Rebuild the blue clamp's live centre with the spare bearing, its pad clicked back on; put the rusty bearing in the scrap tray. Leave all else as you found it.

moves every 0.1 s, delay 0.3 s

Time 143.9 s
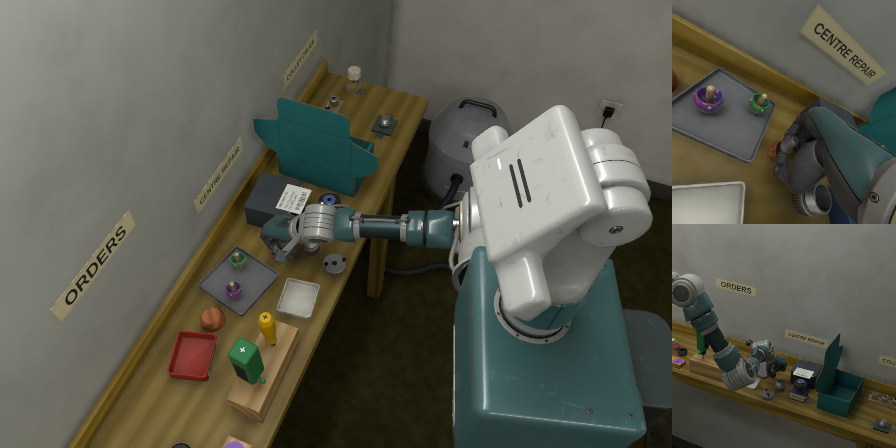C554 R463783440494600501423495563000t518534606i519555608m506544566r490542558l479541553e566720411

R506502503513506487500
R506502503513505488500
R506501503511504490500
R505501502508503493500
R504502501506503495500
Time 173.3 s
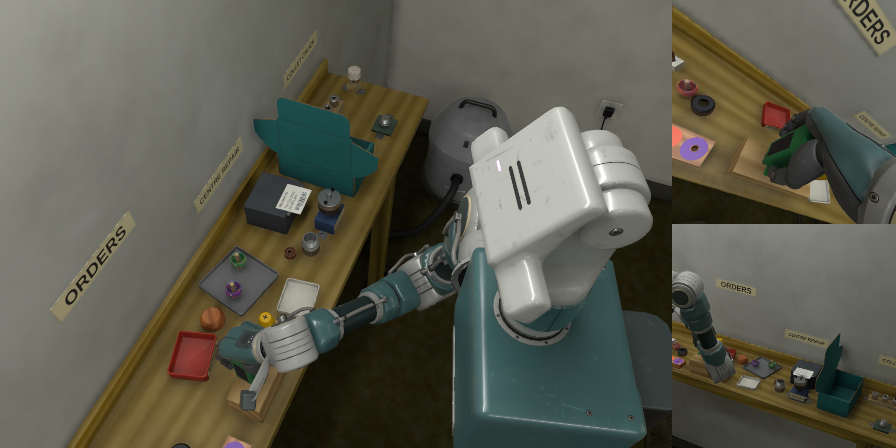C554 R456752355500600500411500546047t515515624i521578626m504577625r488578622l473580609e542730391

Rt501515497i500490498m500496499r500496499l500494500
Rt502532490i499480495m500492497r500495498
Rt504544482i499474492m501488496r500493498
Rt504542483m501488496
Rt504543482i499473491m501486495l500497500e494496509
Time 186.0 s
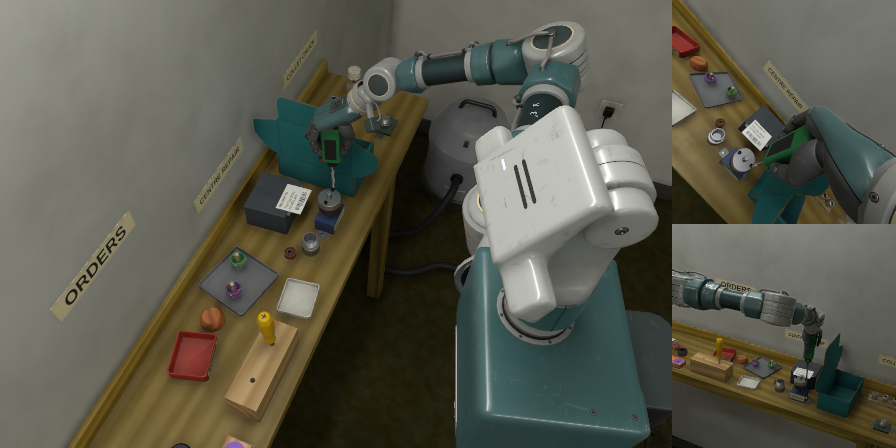C554 R493728472498600502400498507035t515521624i521572625m504571625r488571622l472568609e586644442

hold
R501508498
hold
hold
hold
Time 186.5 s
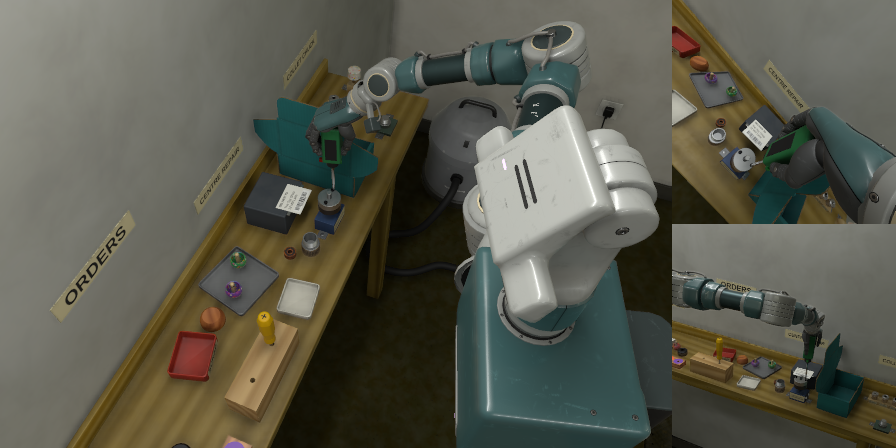C554 R493728471498600501400498507035t515521624i522572625m504572625r488571622l472568609e586645442

R501508498
hold
hold
Rt504543482i499475492r500493498
hold
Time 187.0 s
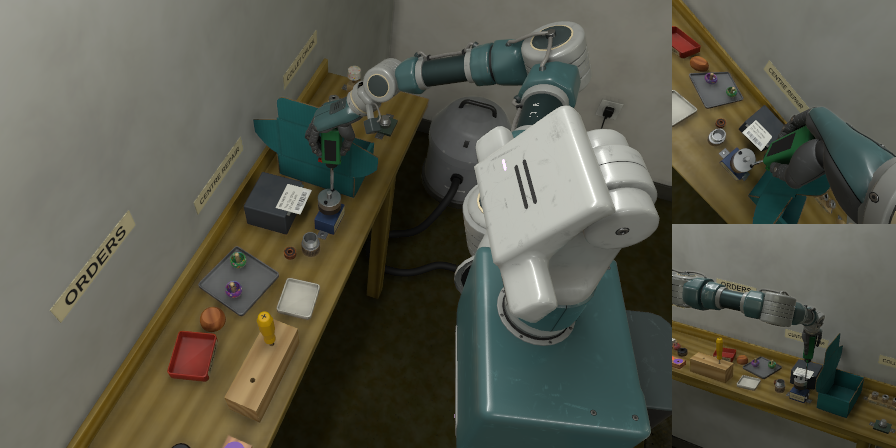C554 R493728471498600502400498507035t514521624i522572625m504572625r488571622l472568609e586645442

R500508499
hold
hold
hold
hold
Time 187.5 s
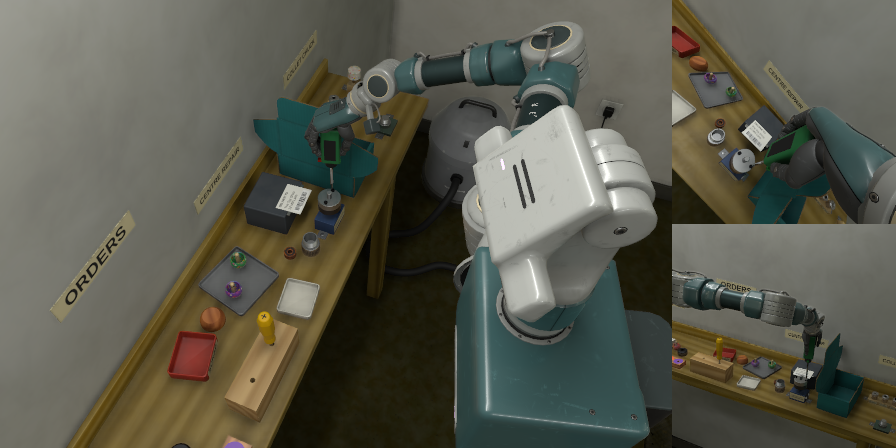C554 R493729472498600502400498507035t514521624i522572625m504572625r487572622l472568609e586645442

R502505498t505543482
hold
hold
hold
hold
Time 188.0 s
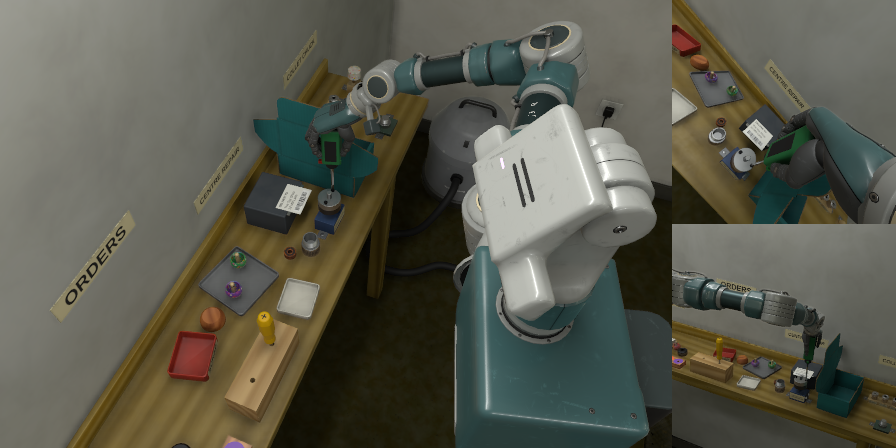C554 R493729472498600502400498506035t514521624i522572625m504572625r487572622l472568609e586645442

Rt512544482i498478492r501491498
Rt516545482i498480493r500491498
Rt519546482r500491498
hold
R501501499t520546481i498481494
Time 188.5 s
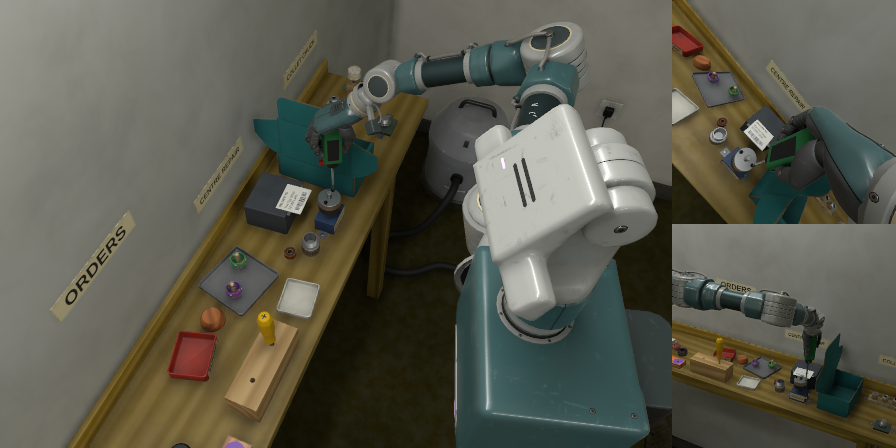C554 R493729471498600502400498505035t505520623i522568625m505572625r488576622l472568609e586645442

R501498499
R500497499t521546481
hold
Rt522547480
R501497499500504500500
hold
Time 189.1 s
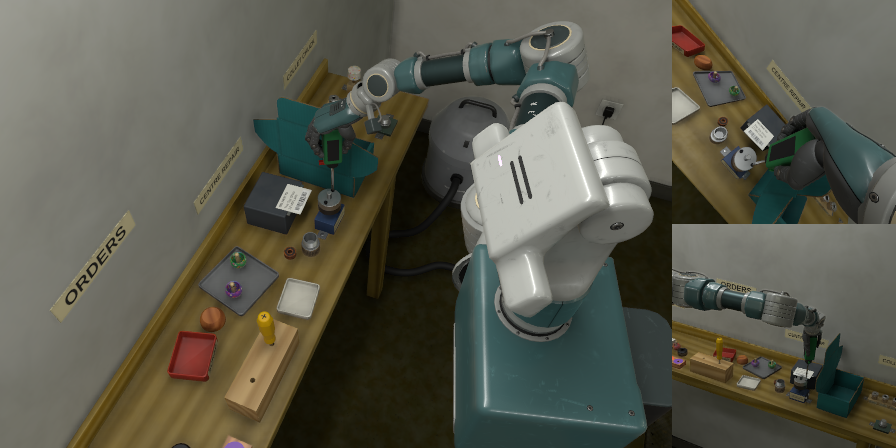C554 R493729472499600501400499504035t507520623i522568625m505572625r488576622l472568609e586645442

hold
R501498498500495500500
R502498498500487500500
R502498497500484500500
R502497497500484500500t519546479i498477492m499485494r499492498
R501491498500490499500
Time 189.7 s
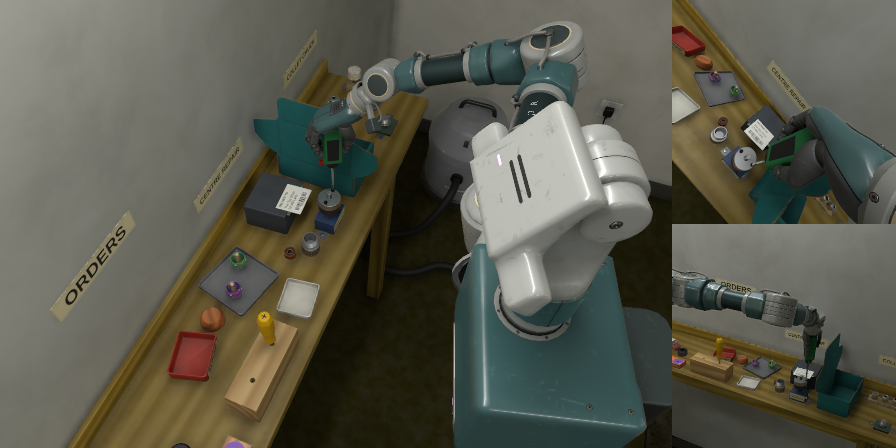C554 R493729472499600501400499501035t509520624i522569625m505572625r488575622l472568609e586645442

R501485497
R504482490498501500500t503544481m502487496
R507480482
R506486476i500472491r501497500
R496496480498500499500
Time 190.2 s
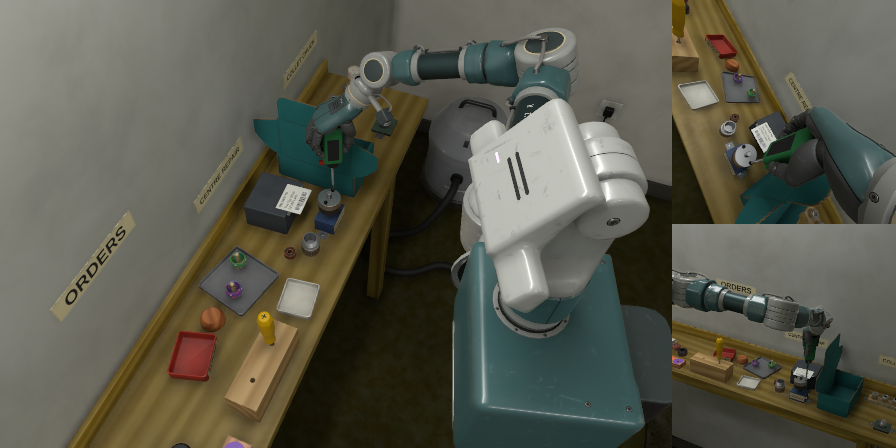C554 R494729473500600503402500478035t517521624i520572626m503572625r487571621l472568609e585648443

R486499489
R483500496499500499500
R489499499t500543481i500473491m500487495r500495499
hold
R502497498500500500500
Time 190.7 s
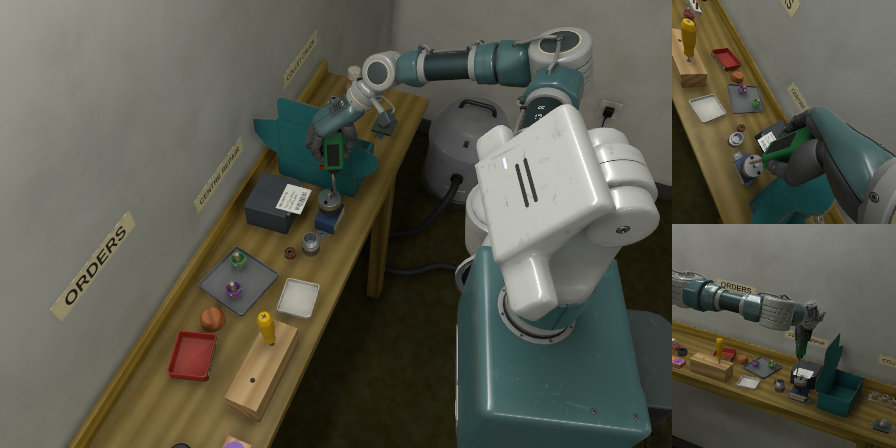C554 R494723464499600500402499479035t519522624i520573626m504571626r488570621l472568609e588647442

hold
R501498498
hold
R497502498
R496505499
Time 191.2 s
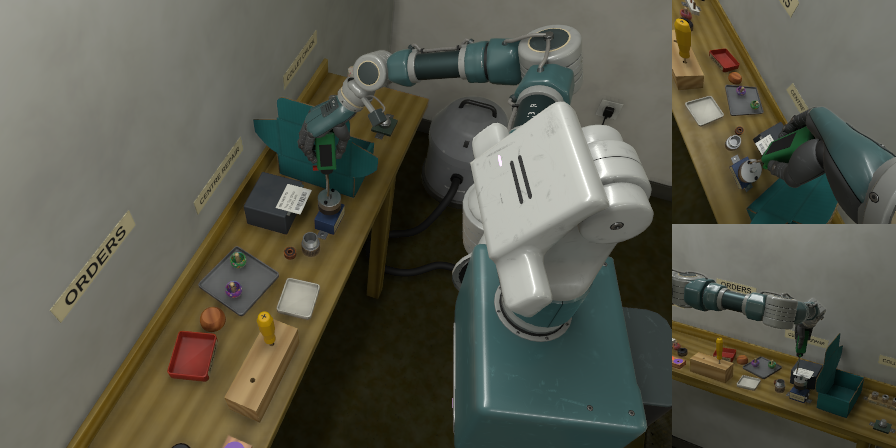C554 R491723464500600499402500479035t519522624i521573626m503571625r487570621l472568609e585647443

R497504499
R499502499
R500503498
R501506498
R501509498
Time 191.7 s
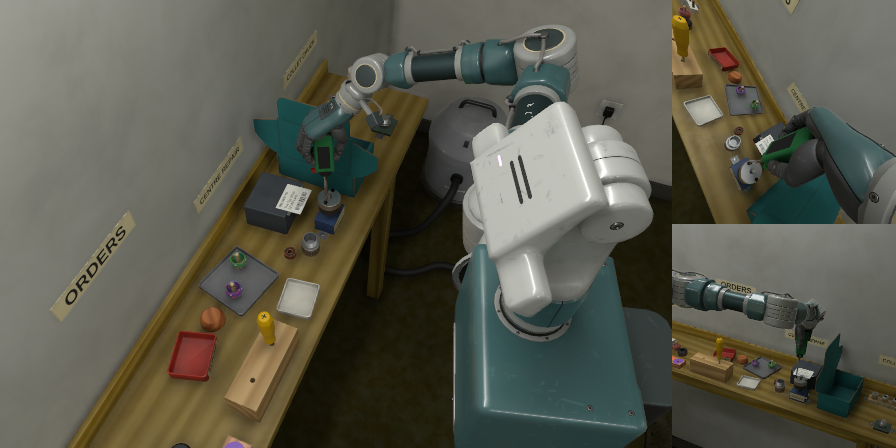C554 R489725464500600499402500479035t519522624i521573626m503571625r487570621l472568609e584647443

R501510498
R502509498
hold
hold
R502508500500499499500
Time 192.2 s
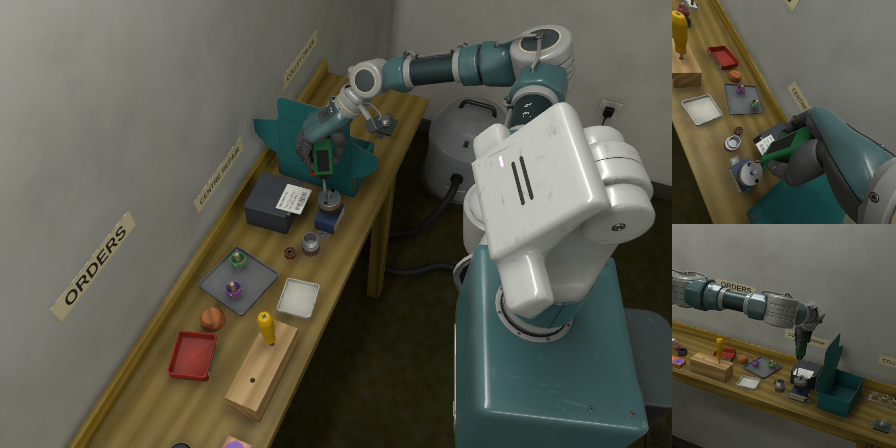C554 R489728464499600499402499479035t519522624i521573625m503571625r487569621l472568609e583647444

R502508499
hold
hold
R501509498
hold
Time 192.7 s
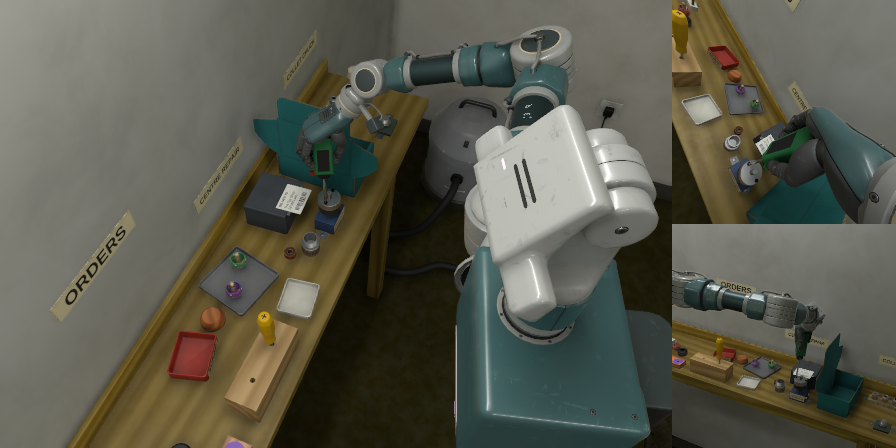C554 R489728464499600500402499479035t519522624i521573625m503571625r487569621l472568609e582648444

hold
hold
hold
hold
R502508498
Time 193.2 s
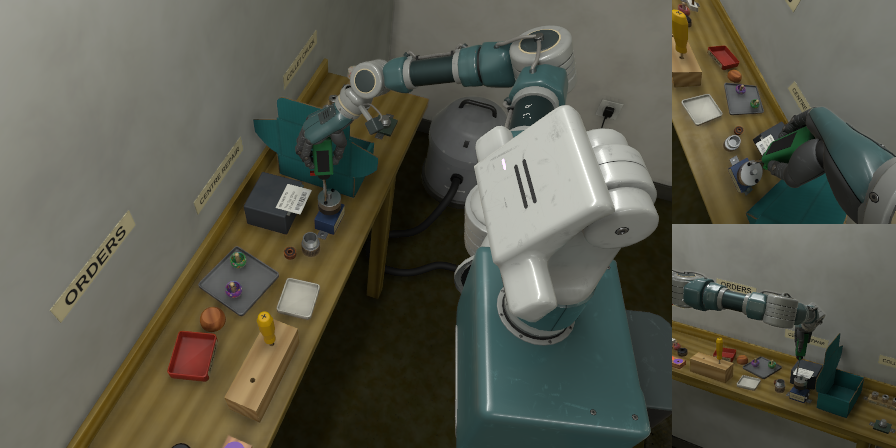C554 R489728464499600500402499479035t519522624i521573625m503571625r487569621l472568609e582648444

hold
R502508498
hold
hold
R502508498
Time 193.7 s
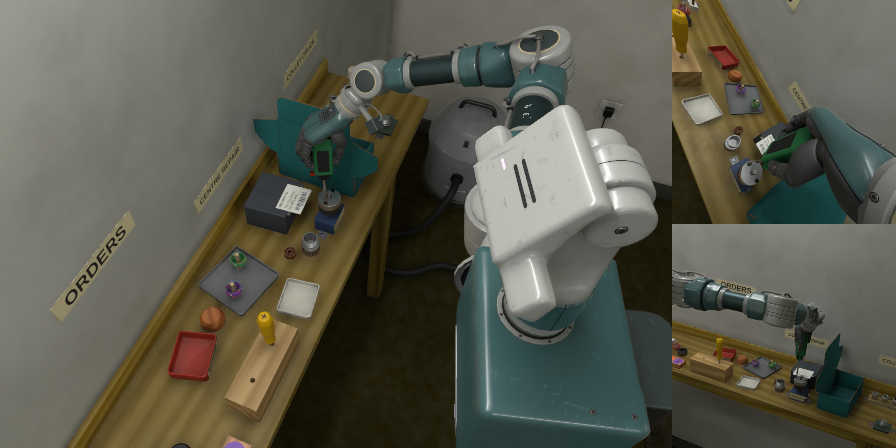C554 R489728464499600500402499479035t519522624i521573625m503571625r487569621l472568609e582648444

hold
hold
hold
R502508498
hold
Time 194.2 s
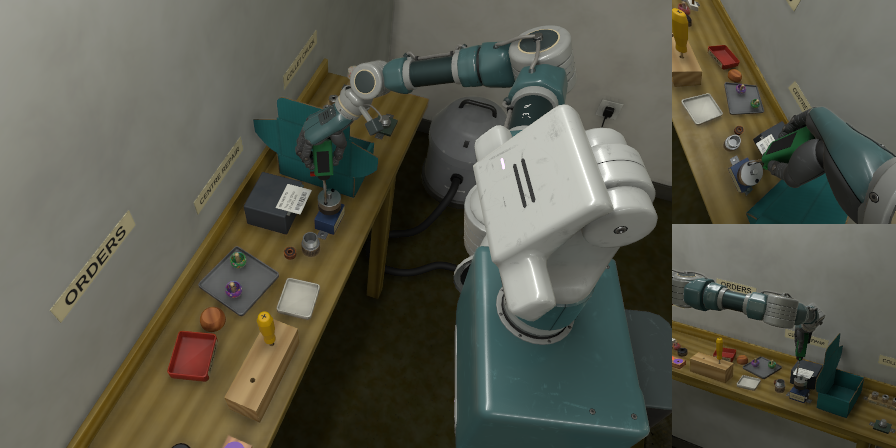C554 R489729464499600500402499478035t519522624i521573625m503571625r487569621l472568609e582648444

hold
hold
hold
hold
Rt504543481i499474492
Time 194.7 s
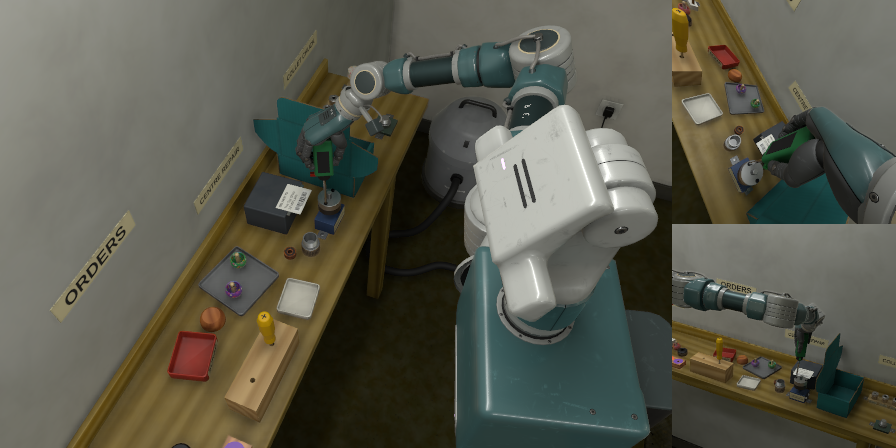C554 R489729464499600500402499478035t519522624i521573625m503571625r487569621l472568609e582648444

R501507499t511544481i499477493
Rt517545481i499481494r500490498
Rt518546481
hold
Rt519546480r500491498
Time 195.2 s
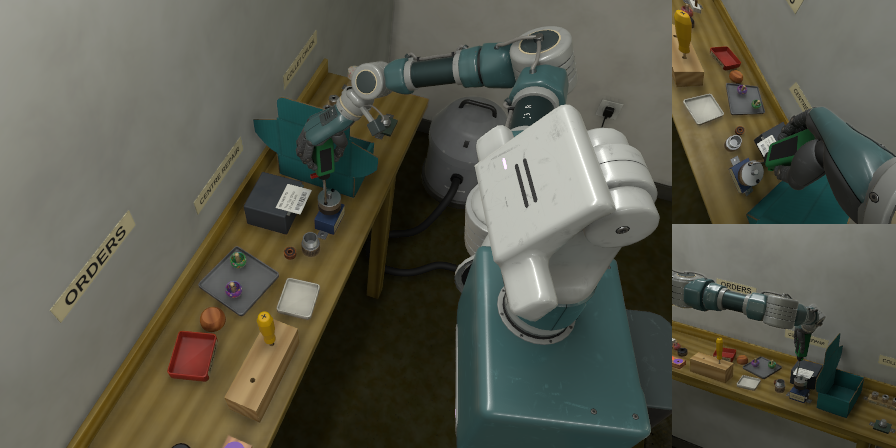C554 R489729464498600499403498477035t507520623i522569625m504572625r488575622l472568609e582648444

R501505499
R501502499t520546480e501503500
R501500499
R501499498t521547479i497480494
hold
hold
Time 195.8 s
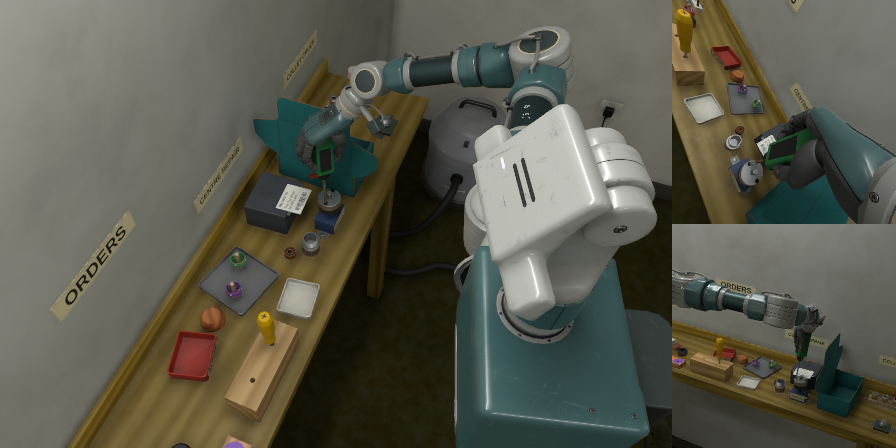C554 R489729464499600500403499476035t509520624i523569625m504572625r488575622l472568609e582649444

hold
R501499498500496499500
R501497498500489499500
R501491497500492500500
R501485496500498500500t516546479i499477493r499493499
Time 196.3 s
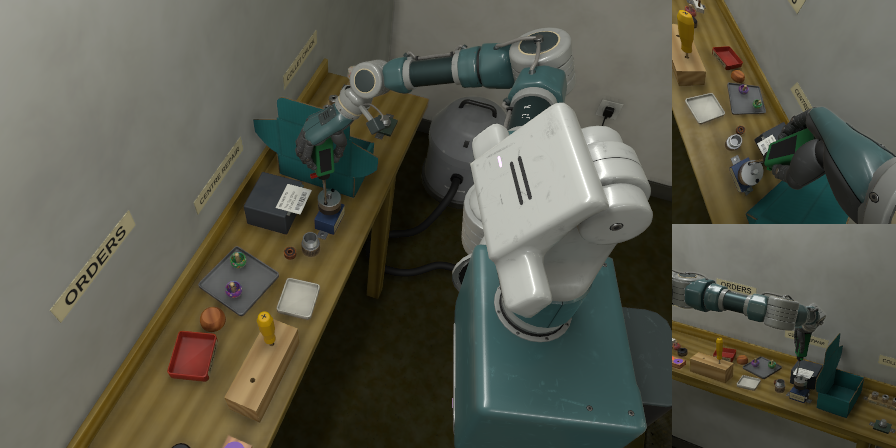C554 R489729464500600499403499476036t511520624i521570625m504572625r488575622l472568609e583649444

R504481498502502500500
R506479500503503501500t504544481i500474491r501494499
R505479501
R504480500
hold
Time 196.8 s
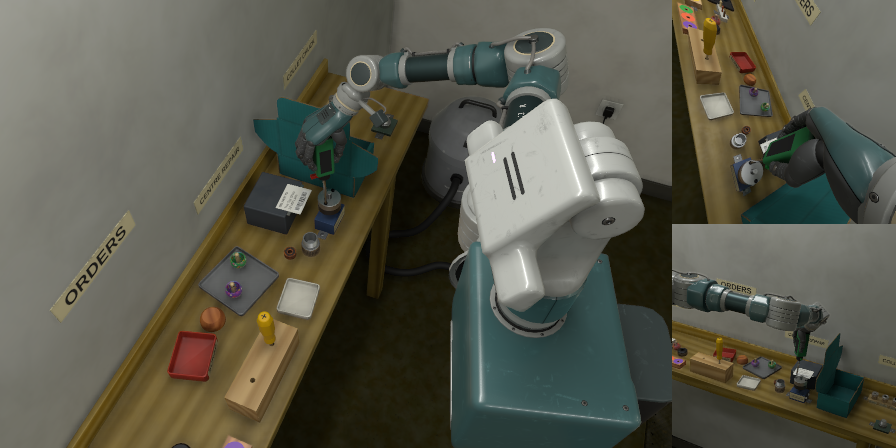C554 R490728464501600500407501463036t516522624i521573626m504573626r487574622l472568609e582650444

hold
hold
hold
R499498497
R499498497
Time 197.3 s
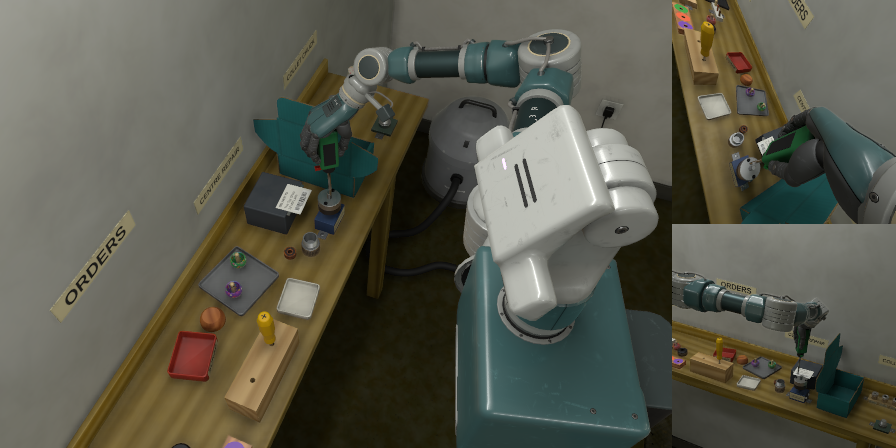C554 R492723464500600501406500465035t518522624i522573626m504572626r488572621l472568609e585649443

R499498498
hold
hold
hold
R498490496
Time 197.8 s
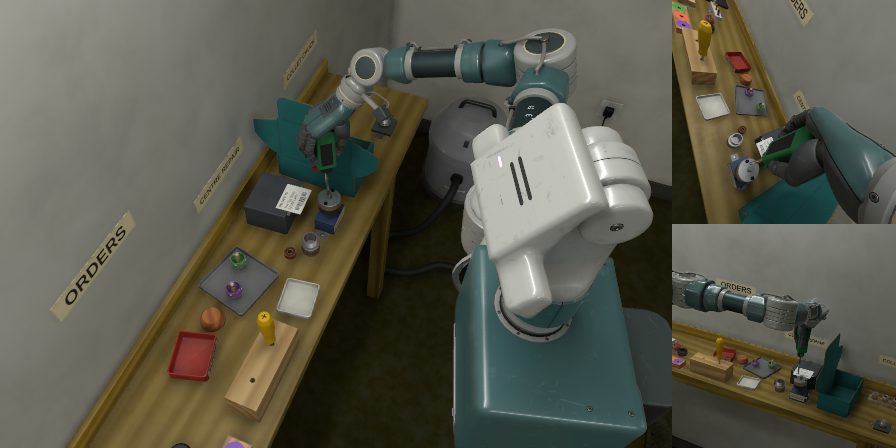C554 R490723464500600501406500466035t518522624i522573626m504572626r488572621l472568609e584649443

R493481493501501500500
R480478483501503500500
R467481474500505500500
R457487466500506500500
R454493464500507500500
